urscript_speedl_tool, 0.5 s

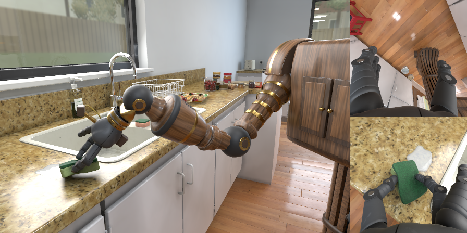R -264 271 597, -72 69 0, -18 -19 97, 39, tips 0 -33 146, 23 100 131, 0 24 148, -23 100 131. L 251 203 191, 0 100 0, -29 0 96, 126, tips 0 76 145, 23 -74 147, 0 -74 147, -23 -74 147. Camera 532, 0 25 97, 100 2 0

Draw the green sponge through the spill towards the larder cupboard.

speedl(in_tool([0.002, 0.038, 0.083, 0.01, 0.00, -0.01]), a=5) # right
rq_move(204) # right
set_thumb([0.000, 0.000, 0.000]) # right
set_index([0.000, 0.000, 0.000]) # right
set_middle([0.000, 0.000, 0.000]) # right
set_ring([0.000, 0.000, 0.000]) # right
speedl(in_tool([0.000, 0.000, 0.000, 0.00, 0.00, 0.00]), a=5) # left
rq_move(0) # left
set_thumb([0.000, 0.000, 0.000]) # left
set_index([0.000, 0.000, 0.000]) # left
set_middle([0.000, 0.000, 0.000]) # left
set_ring([0.000, 0.000, 0.000]) # left
